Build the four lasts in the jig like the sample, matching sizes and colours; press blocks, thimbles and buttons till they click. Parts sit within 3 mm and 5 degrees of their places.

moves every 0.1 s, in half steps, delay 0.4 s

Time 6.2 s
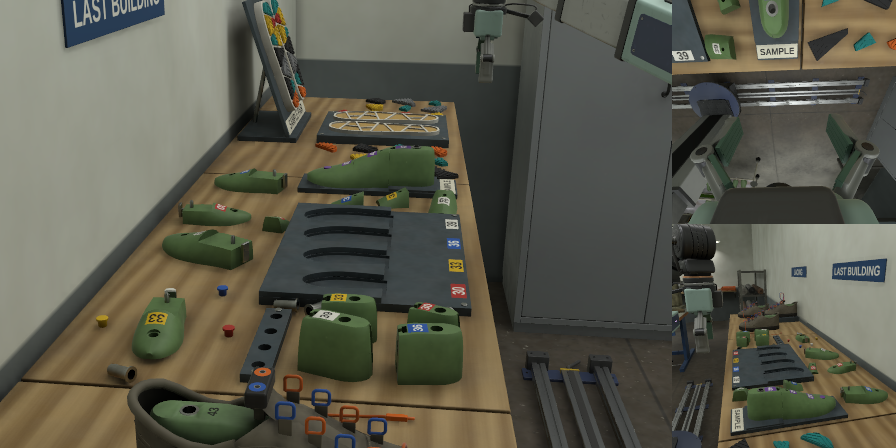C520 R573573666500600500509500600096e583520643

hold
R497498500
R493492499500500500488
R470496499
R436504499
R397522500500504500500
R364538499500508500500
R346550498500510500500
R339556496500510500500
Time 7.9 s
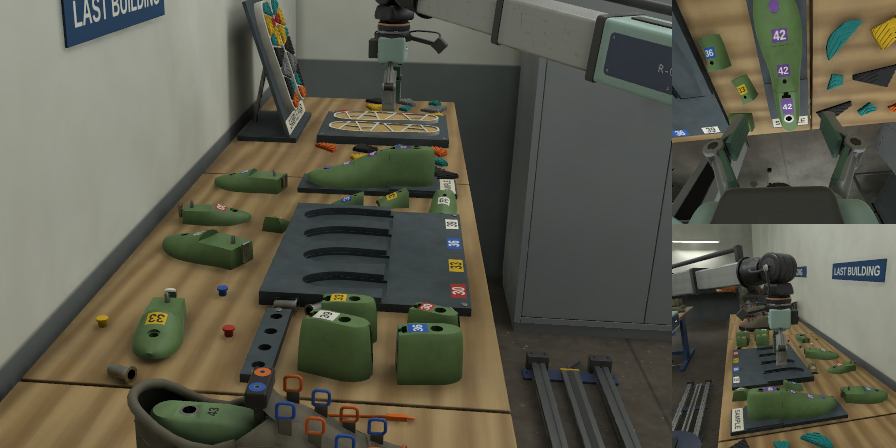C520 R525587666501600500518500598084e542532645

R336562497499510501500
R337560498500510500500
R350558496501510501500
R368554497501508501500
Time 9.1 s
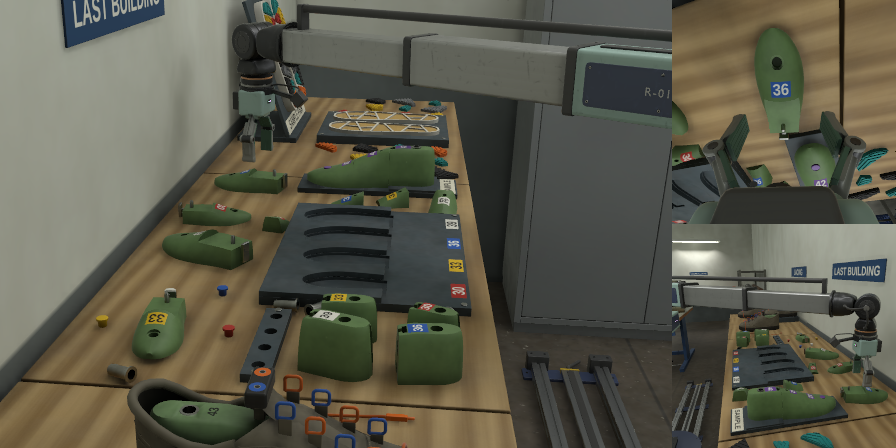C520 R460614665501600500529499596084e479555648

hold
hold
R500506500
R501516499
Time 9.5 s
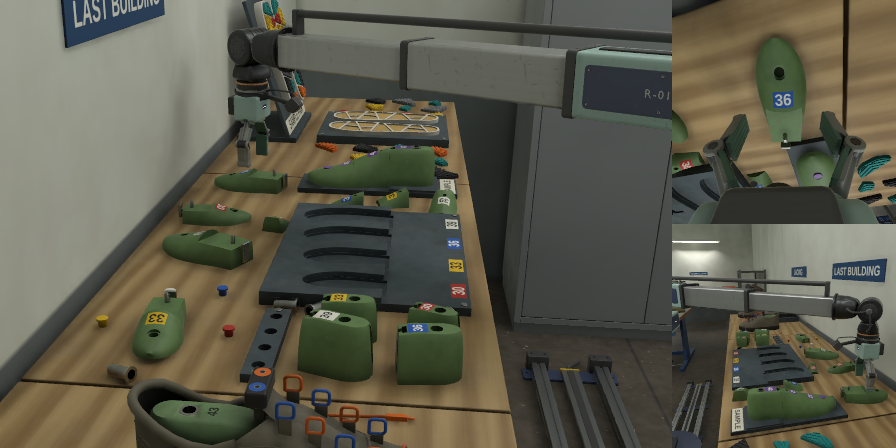C520 R459616665500600501529499596084e477558648

R500534500497500500500
R500548500
R500548500
R500536500500498500460
R501522499500498500460
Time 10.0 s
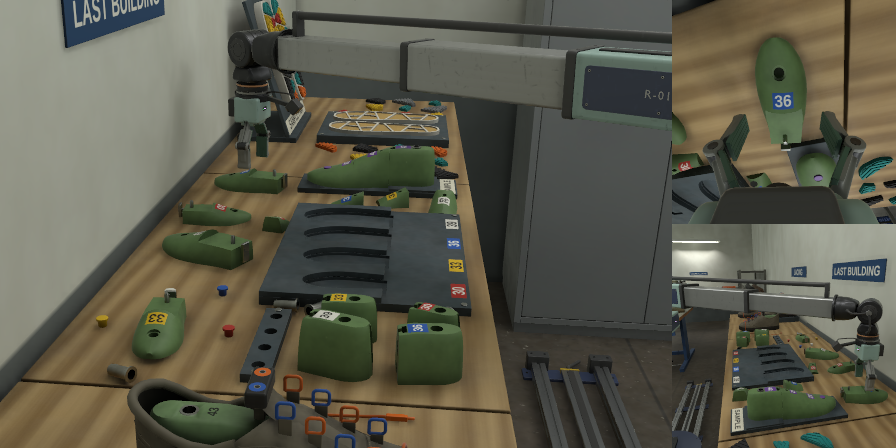C520 R459617665500600501529499596084e477559648

R501510499500500500460
R501504499500500500500
R500502500500500500460
R500504500500500500490
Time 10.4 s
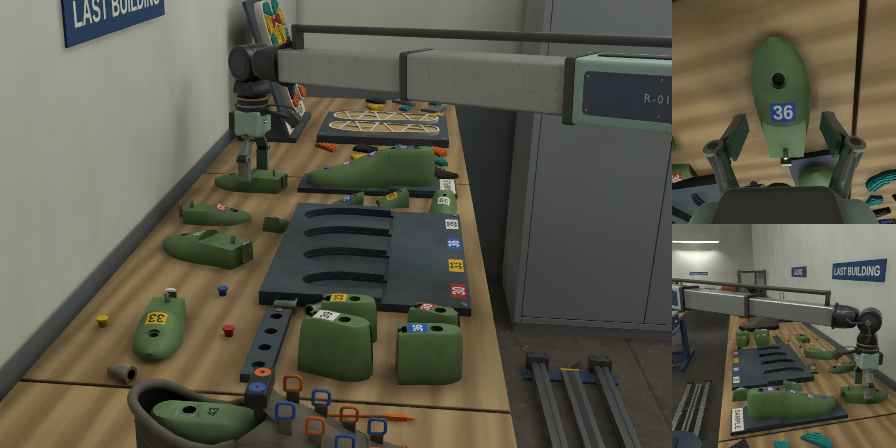C520 R459624665500600499529500596084e477565649

R500502500500500500490
R500502500500500500490
hold
hold
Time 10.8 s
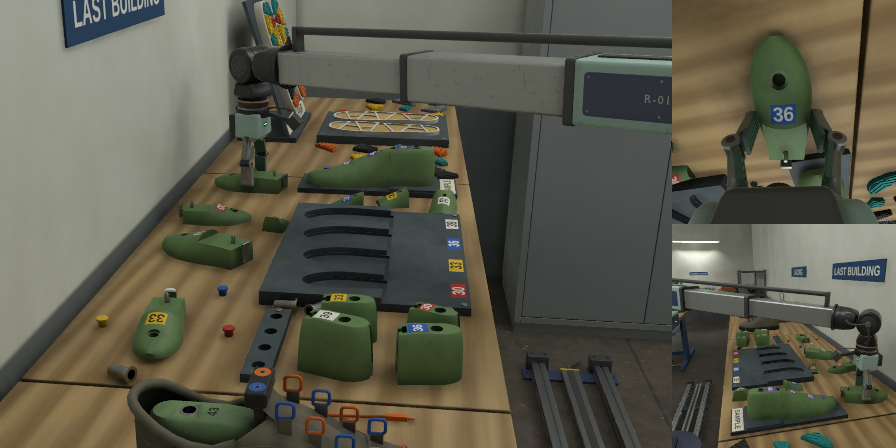C520 R459625665500600499529500596061e477566648

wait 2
R500494500
R504484496
R517462474
R535442444
R558442409500494500500
R576450379500490500500
R589466360500488500500
R594478352500488500500
R597486349500488500500
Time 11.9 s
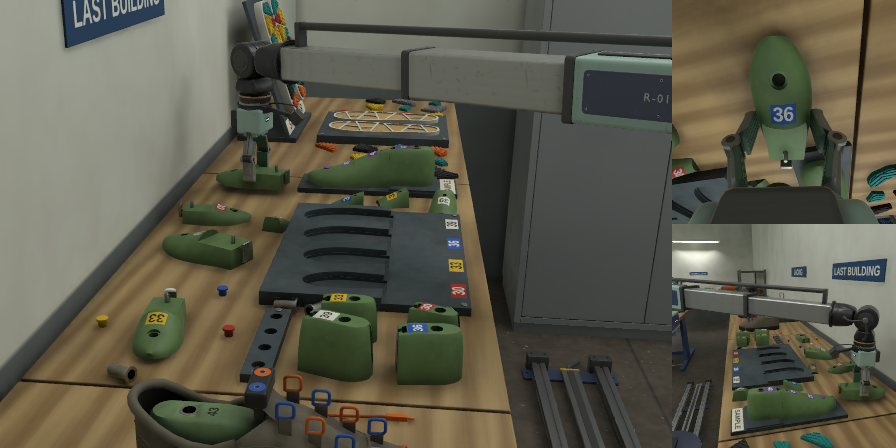C520 R461621662500600499529500596061e479562645

R597490349500488500500
R598490347499490499500
R598490347499490499500
R596490347499490499500
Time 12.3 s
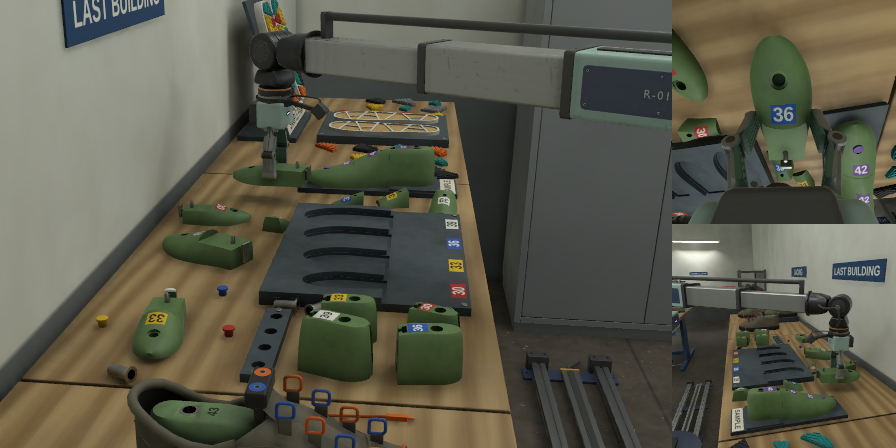C520 R473614642500600500524500597061e492557626

R596492350500488500500
R587494362500488500500
R579498376500488500500
R567506397
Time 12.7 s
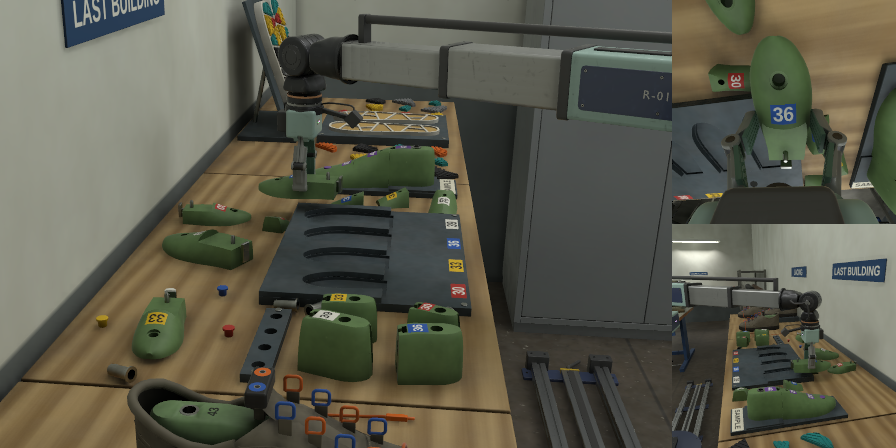C520 R488613618500600500518500598061e508555603

R554514416
R536520443
R521520467
R508516486
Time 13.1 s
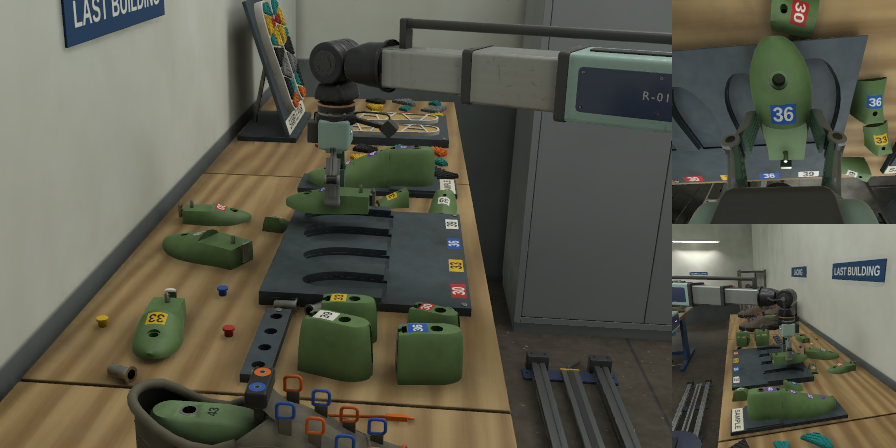C520 R502612595500600500512500599061e523555581

hold
R501502499
hold
hold
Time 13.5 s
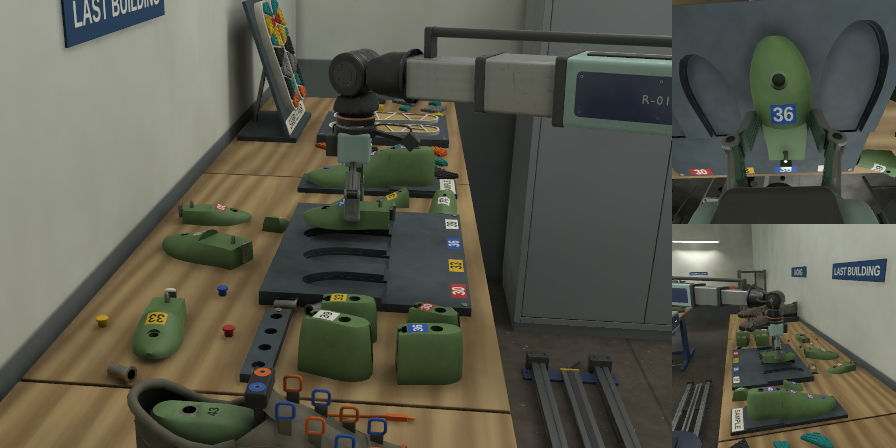C520 R509615584500600500510500600061e530557571

R503506500
R503512500497500500500
R503522500
R500526500
R500528500
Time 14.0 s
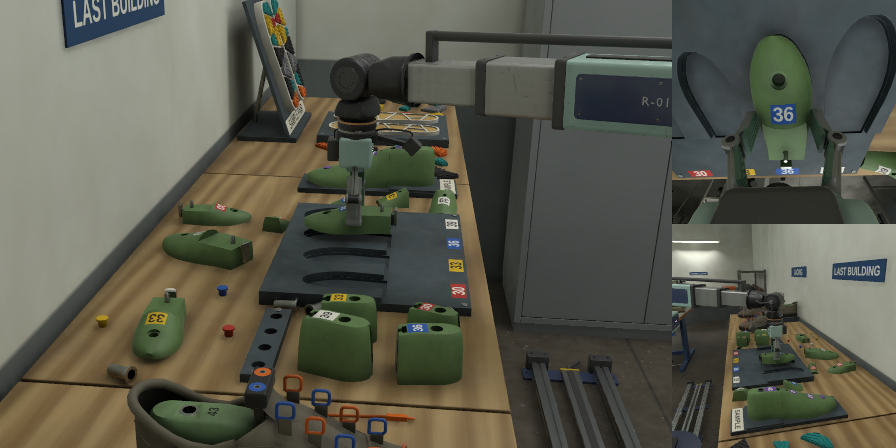C520 R509616584500600500510500600061e530558570

R500524500
R500516500
R500510500500500500516
hold
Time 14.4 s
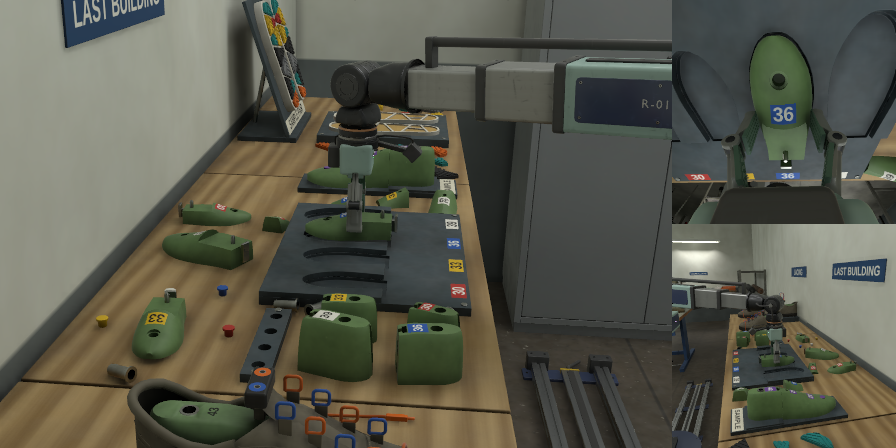C520 R509620584500600499510501600061e530560571

hold
R500502500
hold
hold
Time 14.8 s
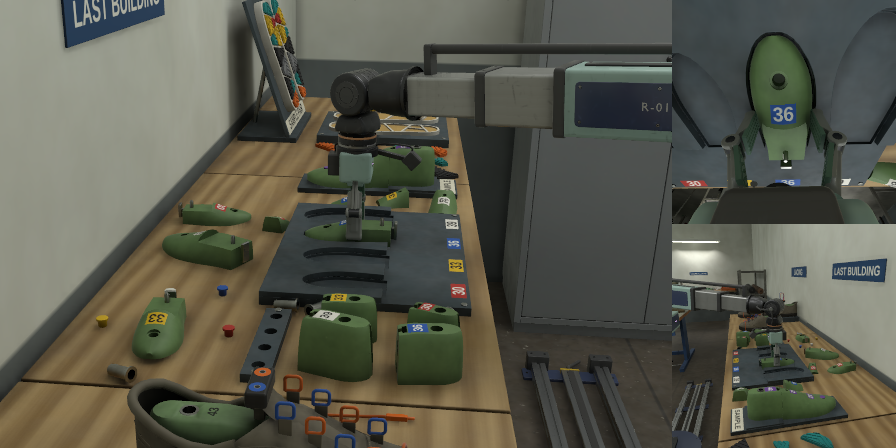C520 R509622584500600499510501600061e530563571

hold
hold
hold
R500494500
R494486497
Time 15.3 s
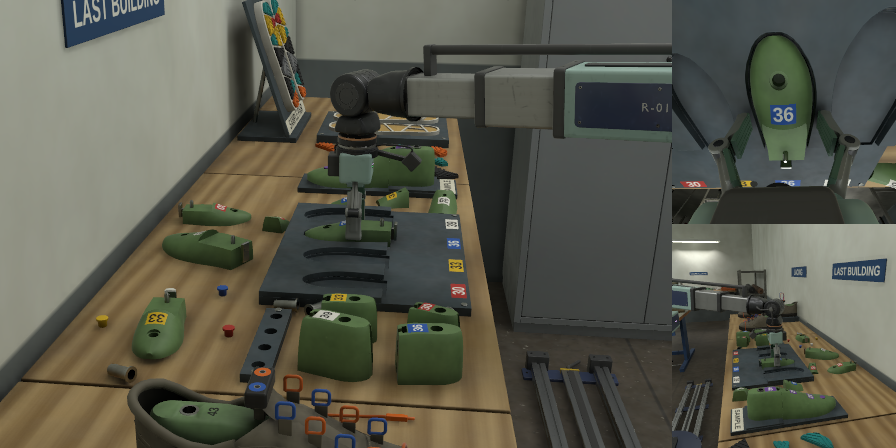C520 R509623584500600499510501600077e530563571

R472472492
R442460485500502500514
R402458477501516501500
R372462471503532500500
R352472462503540500500
R342478461501542499500
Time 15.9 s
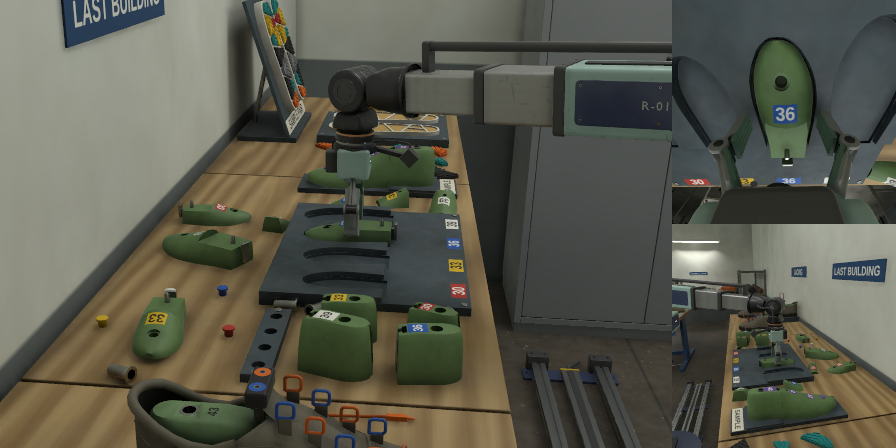C520 R507620583500600499510501600077e529562571

R340482461500542500500
R341484460500540500500
R352490462501540501500
R368496466501538501500
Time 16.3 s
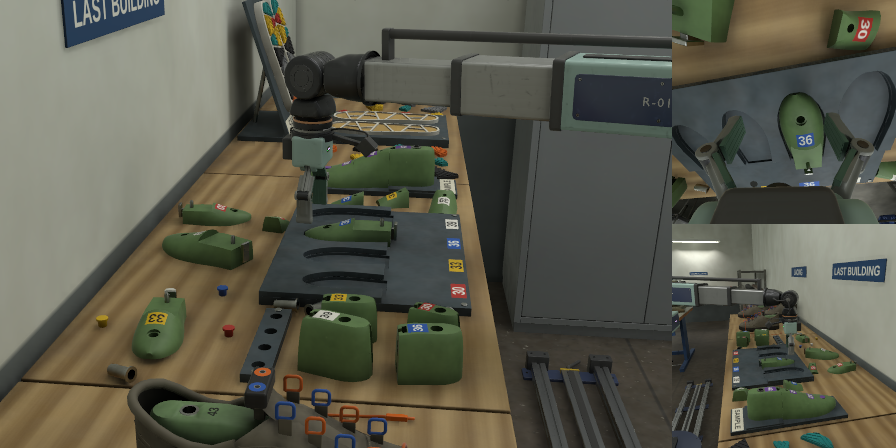C520 R488615579500600500525500597091e513557568

R391506472501528501500
R412514479
R442518485
R469520492
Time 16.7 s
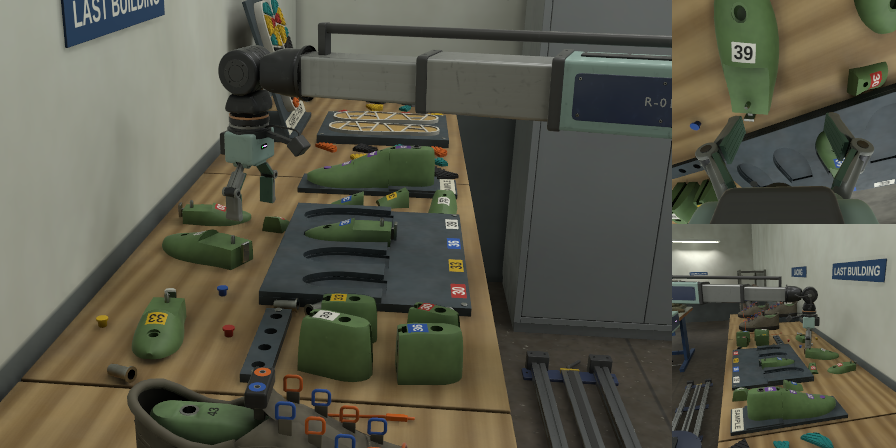C520 R467612574501600500543499590091e489555564

hold
R496508499
hold
hold
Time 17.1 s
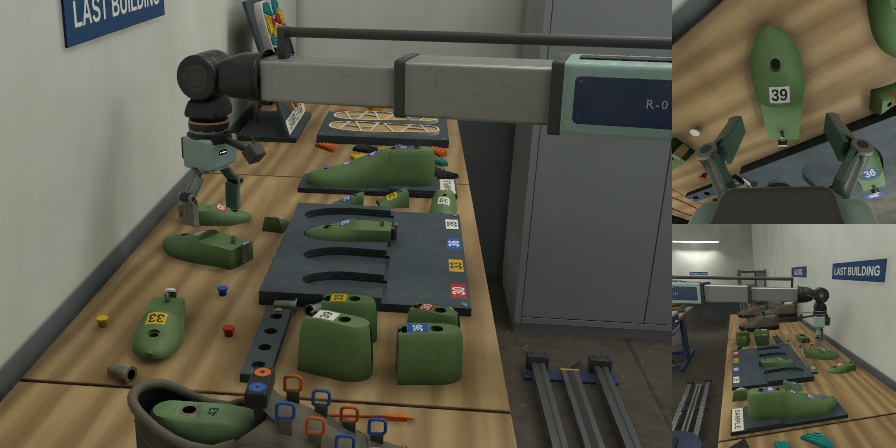C520 R451614570501600501554499584091e474556561

hold
R500508500
R500518500497500500500
R500538500
R499552501
R499552501
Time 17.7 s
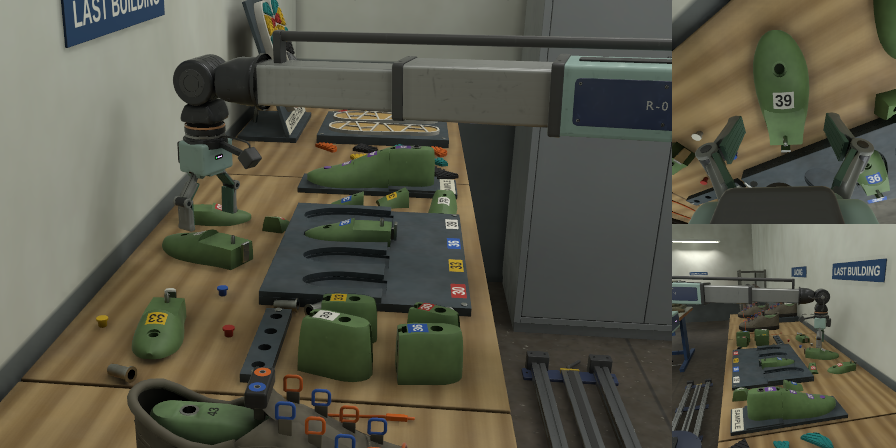C520 R450616569500600501554499584091e473558560

R499540501500500500460
R500524500500500500460
R501510499500500500460
R501504499500500500460
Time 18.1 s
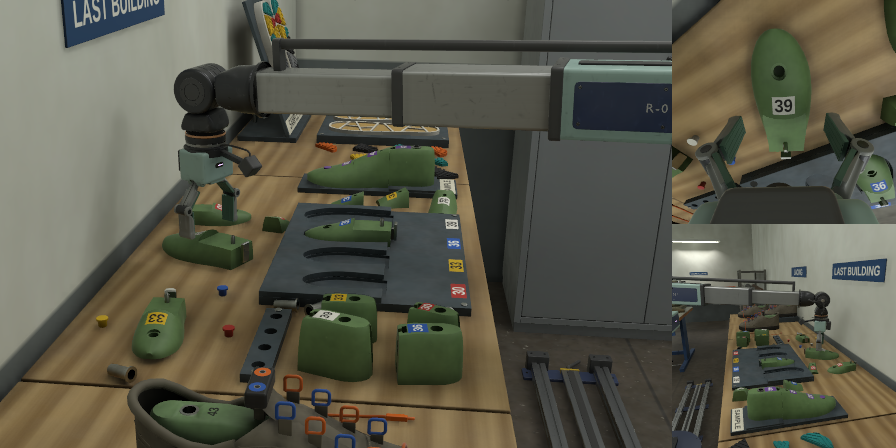C520 R450619569500600500554500584091e473562561

R501504499500500500490
R501502499500500500490
R501502499500500500490
hold
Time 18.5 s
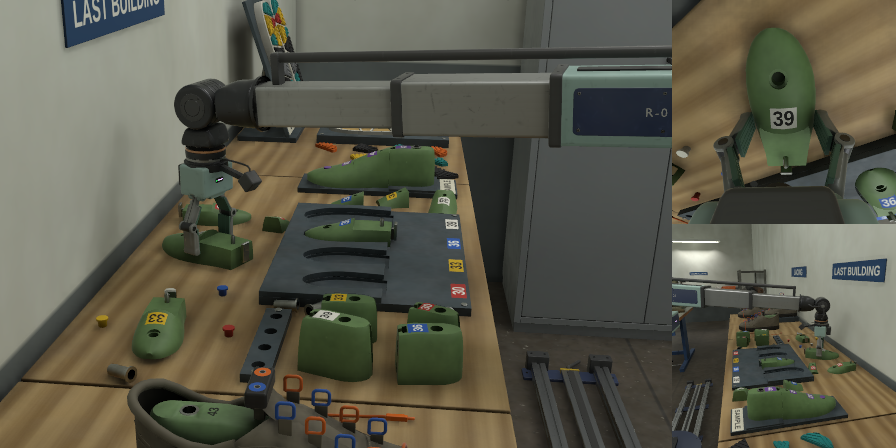C520 R449625570500600500554500584069e472566561

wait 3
R501496499
R506484503
R523460514
R544436529500498500500
R580428553500486500500
R610436571500474500500
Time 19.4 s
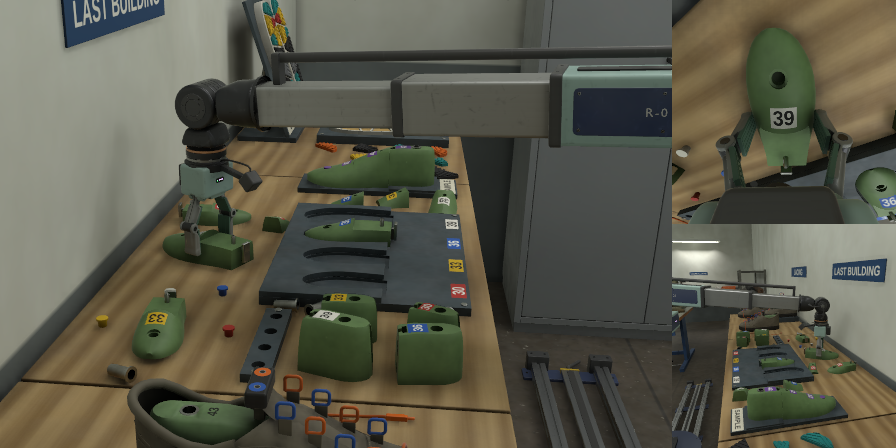C520 R450625569500600500554500584069e473566561

R631450586500466500500
R643462591500464500500
R646470594500464500500
R646474594500464500500
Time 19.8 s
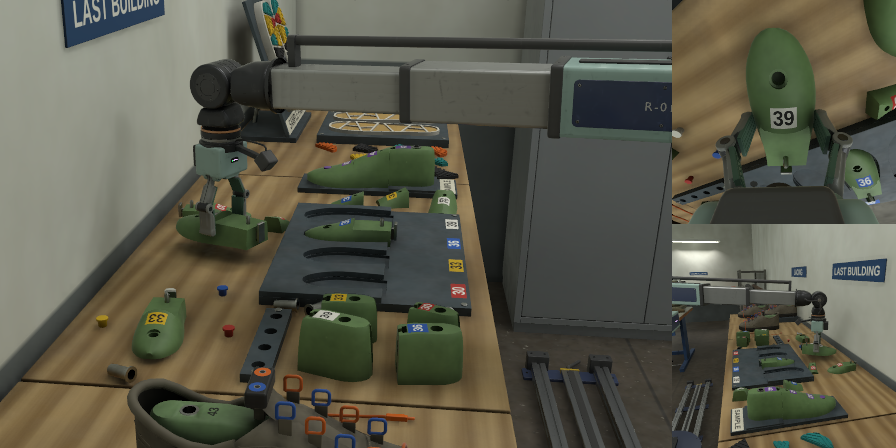C520 R457617574500600500551500586069e478560564

R644478593500464500500
R640484589501462499500
R624494579501468499500
R607508568501474499500
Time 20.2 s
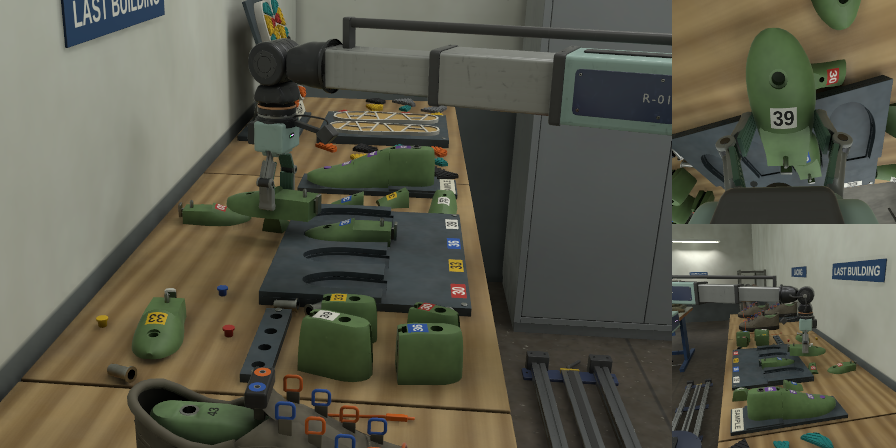C520 R479611588500600499533501594069e498554575

R583526553500484500500
R560542539
R537542525
R519534512
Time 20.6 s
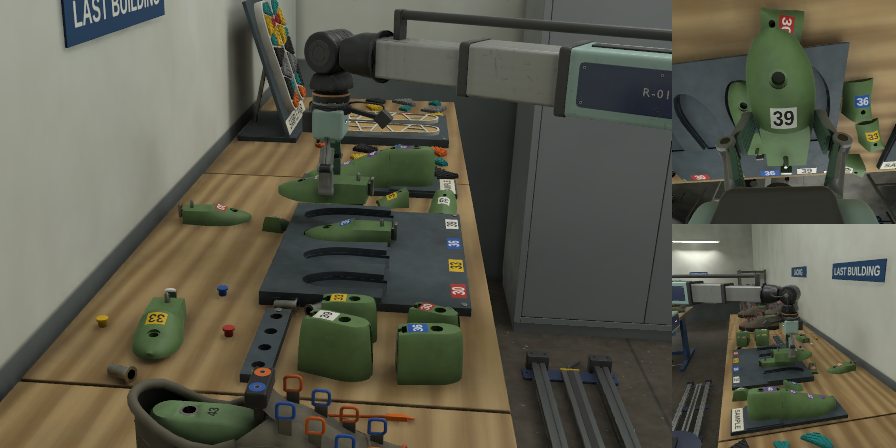C520 R500609602500600499515501599069e519551587

R509520506
hold
hold
hold
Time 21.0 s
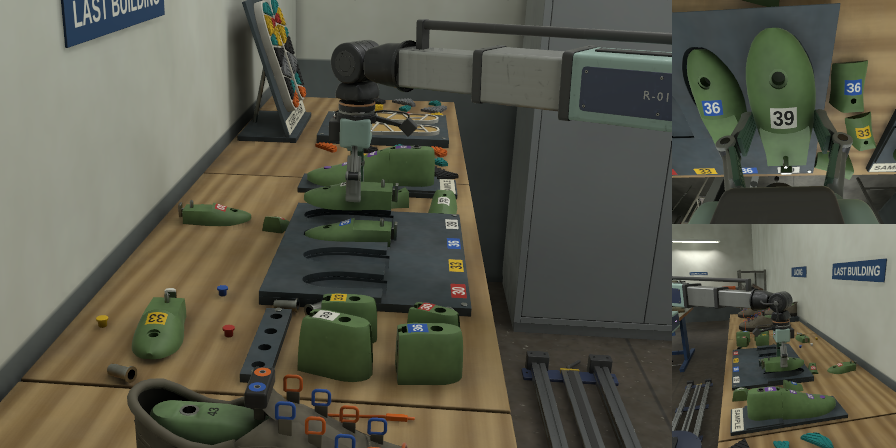C520 R510615608500600499509501600069e529556592

R499506499
R499514499500498500500
R499522499
R499528499
R499528499
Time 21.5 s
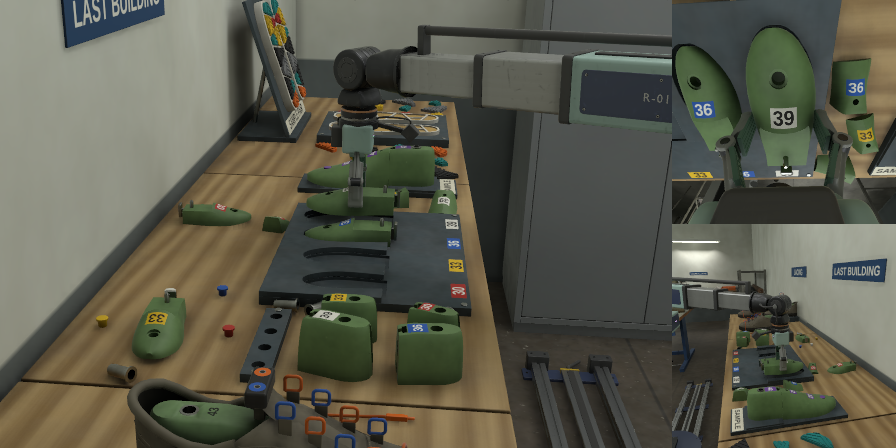C520 R510617608500600499510501600069e530558593

R500524500
R500516500
R500508500500500500517
R500504500
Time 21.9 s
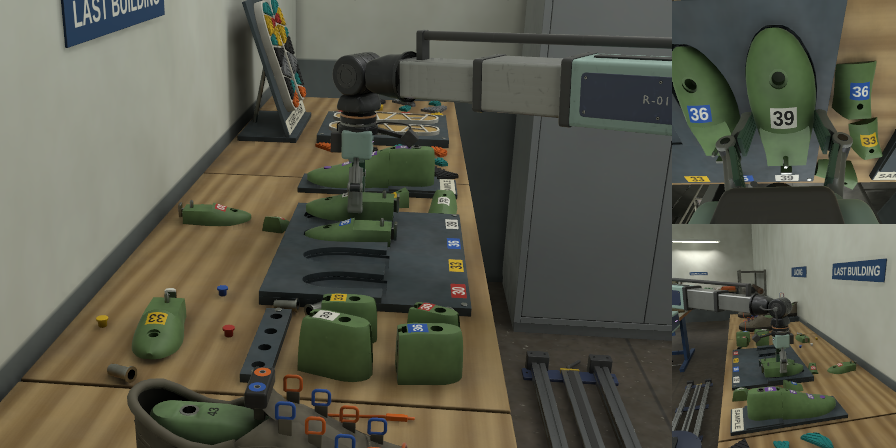C520 R510619608500600499509501600069e529561593

R500504500
hold
hold
hold
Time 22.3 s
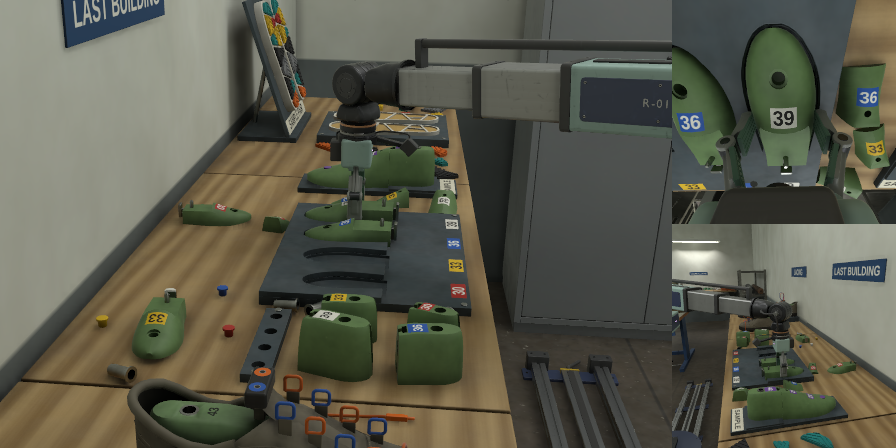C520 R510623608500600499509501600069e529564593

hold
hold
hold
R500492500
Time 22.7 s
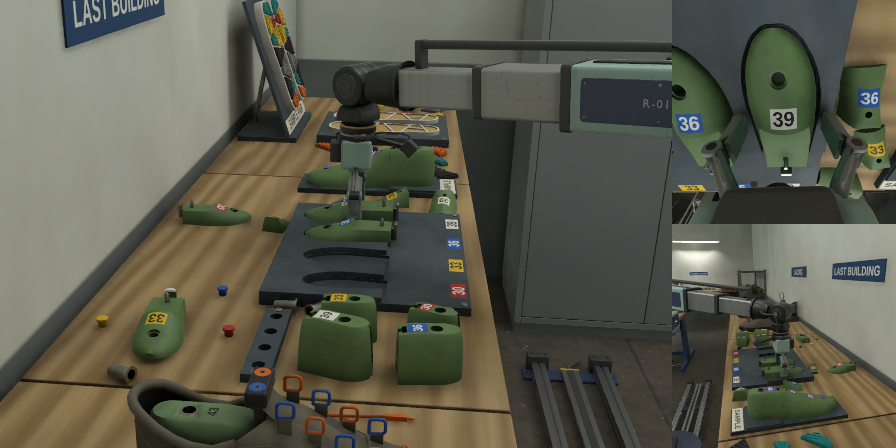C520 R510623608500600499509501600086e529564593

R499482496
R491456483
R478436462500498500490
R457432430500478500500
R438446398500458500500
R423466372500440500500
R416482360500432500500
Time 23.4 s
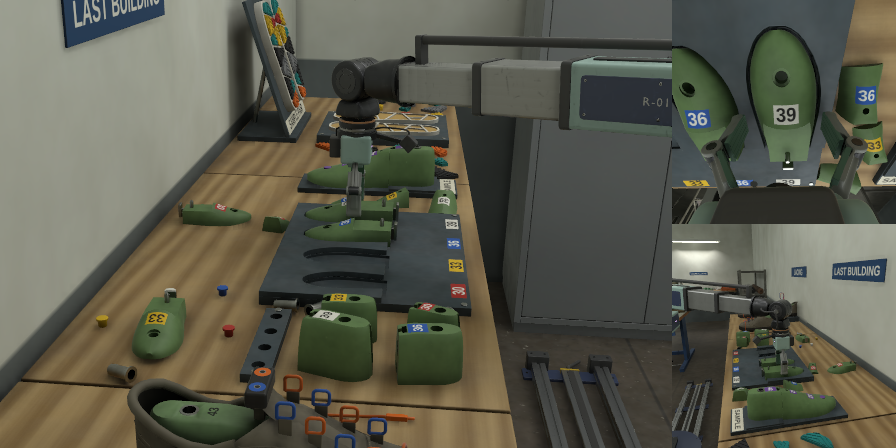C520 R509620607500600499509501600086e529562592

R413492354500432500500
R410498351500434500500
R410500351500436500500
R409500350500436500500
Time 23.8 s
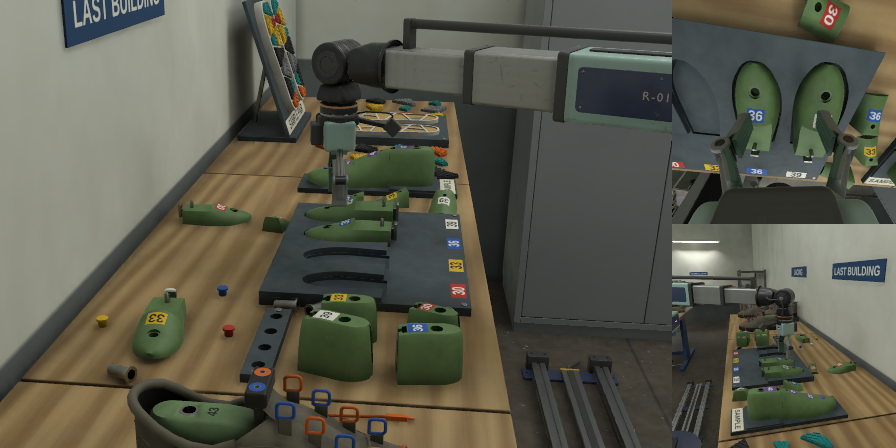C520 R500612592500600500487500599076e522554581

R409500350500436500500
R410502348497436500500
R412502350497436500500
R412502350497438500500
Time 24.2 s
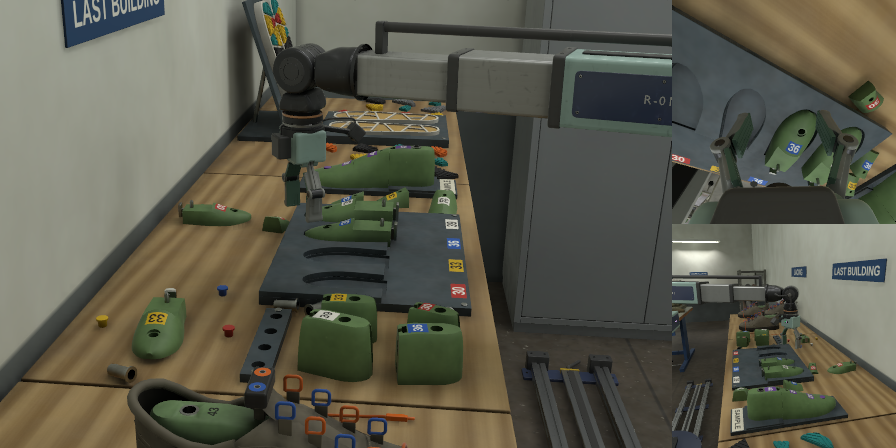C520 R486611569501600500453500588076e510554561

R410500351500438500500
R409500350500436500500
R410500351499432501500
R413502354499430501500
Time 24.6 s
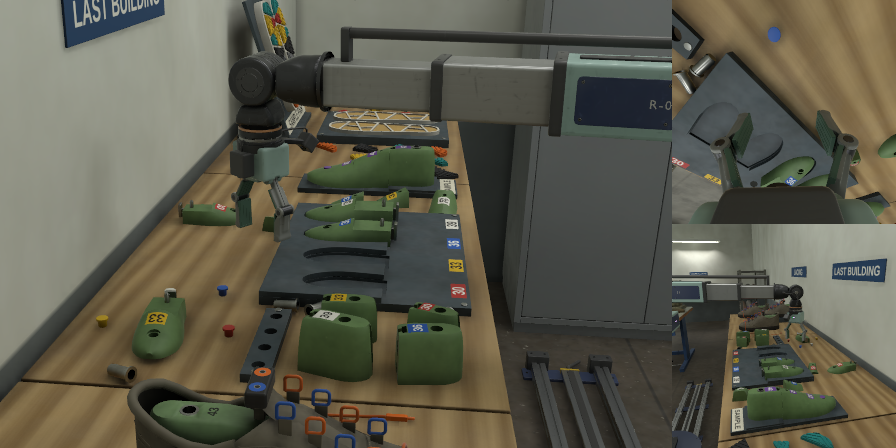C520 R471611545501600500425501567076e497554541

R423504369499432501500
R433506388500440500500
R444512406500458500500
R452516423
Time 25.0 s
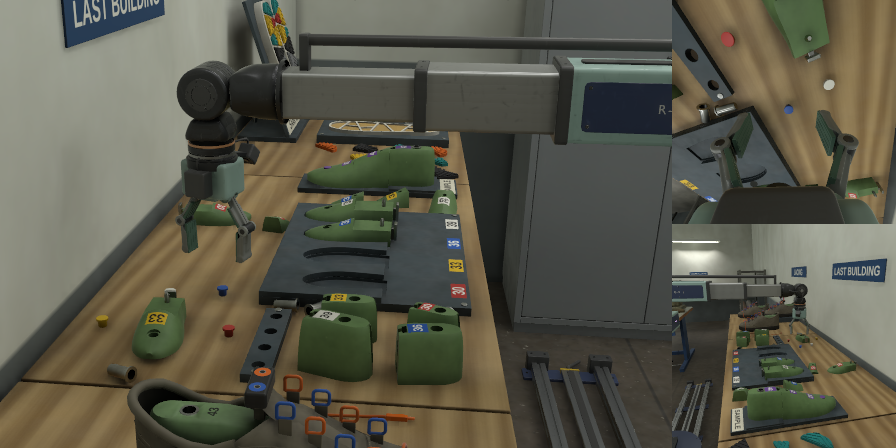C520 R459611525501600501409501541076e483554521

R468520447
R481520468
hold
hold
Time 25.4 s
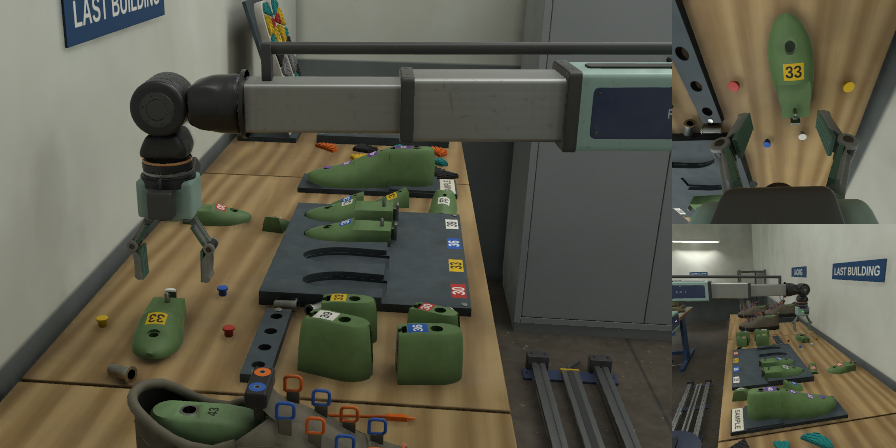C520 R446612505501600501400501507076e472555505

hold
R500502500
hold
hold
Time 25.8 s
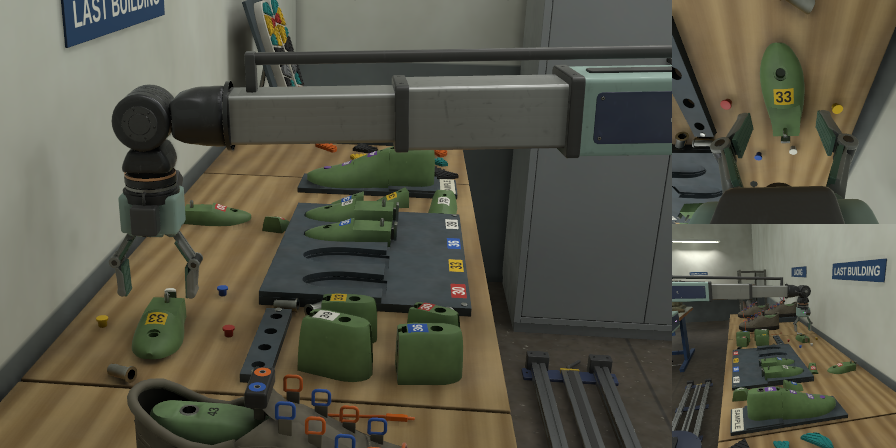C520 R443615500501600501400501505076e468557499

R500506500
R500514500499500501500
R500534500
R501548501
R500548500
R500538500500500500460
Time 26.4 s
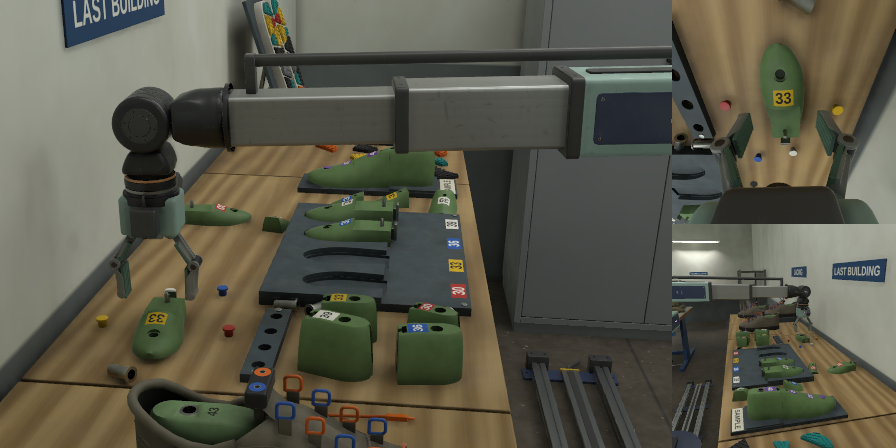C520 R443616499500600501400500505076e468558499

R500522500500500500460
R501510501500500500460
hold
R501500501500500500460
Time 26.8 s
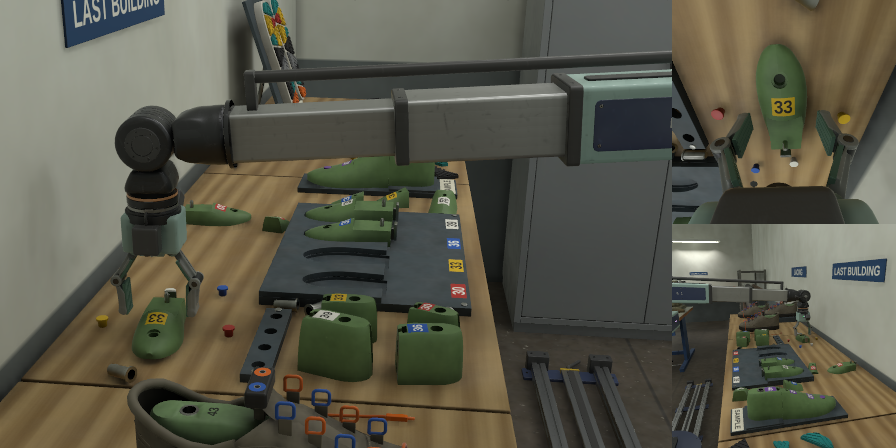C520 R443622499500600500400500505076e468563499

R500502500500500500490
R500502500500500500490
R500502500500500500490
hold
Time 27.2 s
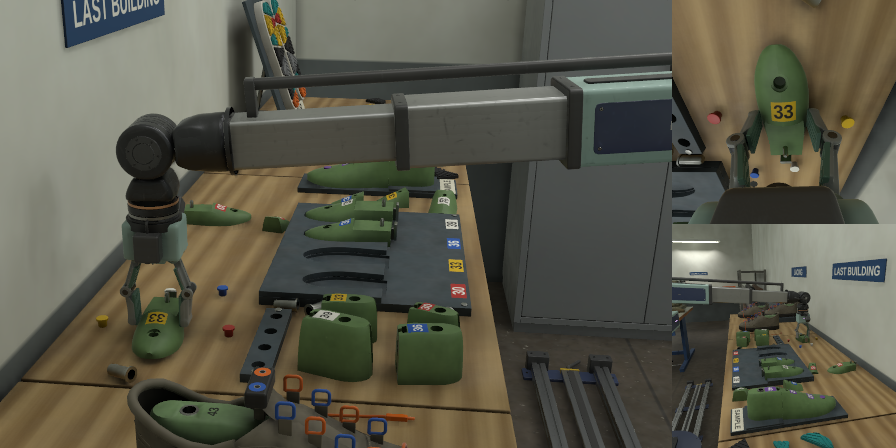C520 R443624499500600500400500505054e468565499

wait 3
R501494501
R506484506
R524464524
R546446545499506501500
R572446567499538501500
R590454585500574500500
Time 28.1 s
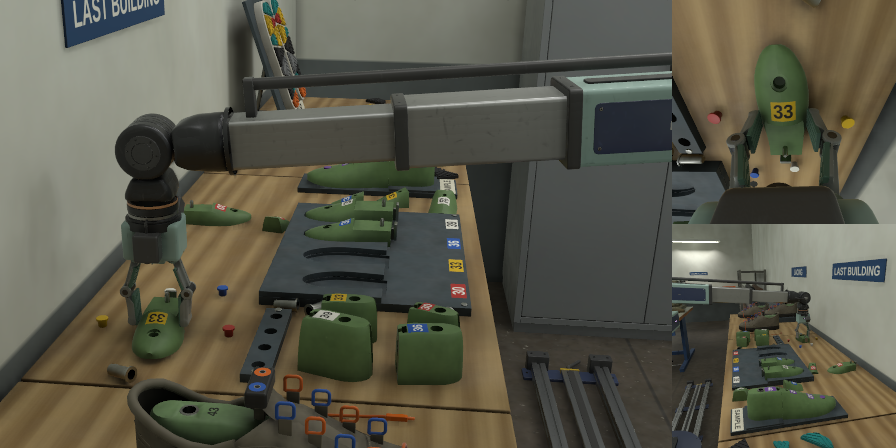C520 R443624499500600500400500505054e468565499

R607466599500598500500
R620474612500604500500
R627480619500600500500
R630484621500598500500
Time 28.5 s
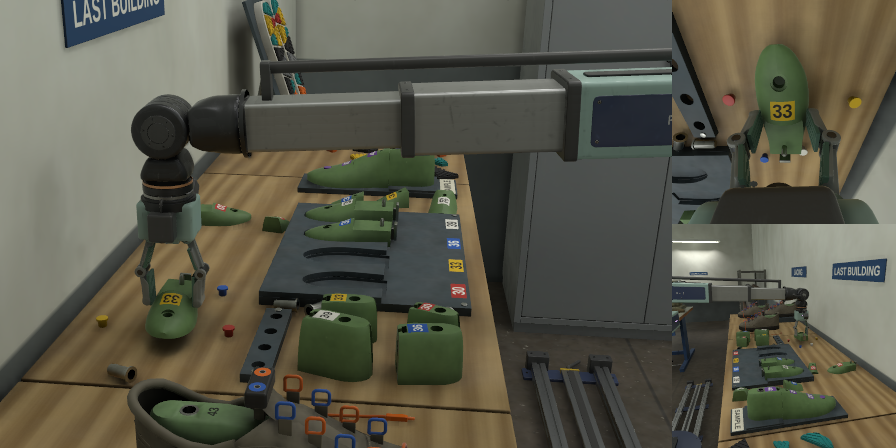C520 R449618505500600500400500510053e474559504

R632484623501596499500
R632484623501596499500
R632484620501602499500
R625488616500606500500
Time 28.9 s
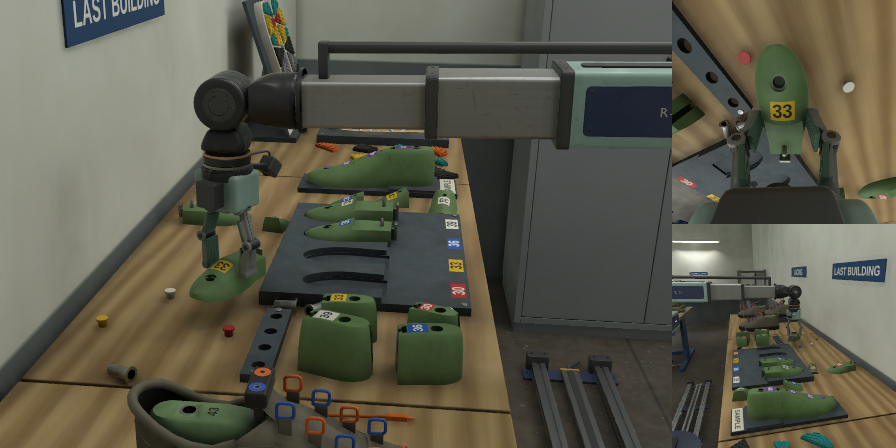C520 R467613521499600500419500559053e492555518

R609492600500596500500
R592500584500580500500
R573514568501552499500
R560526556
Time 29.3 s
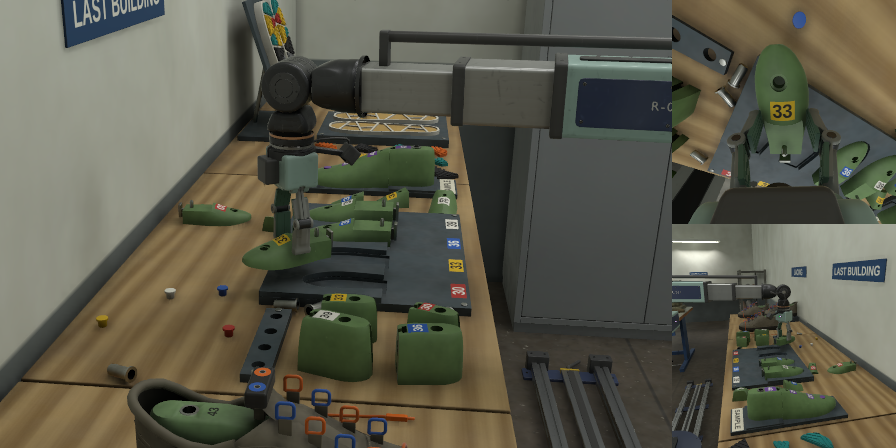C520 R487611540500600500459500591053e512553534

R540530539
R523528522500504500500
hold
hold
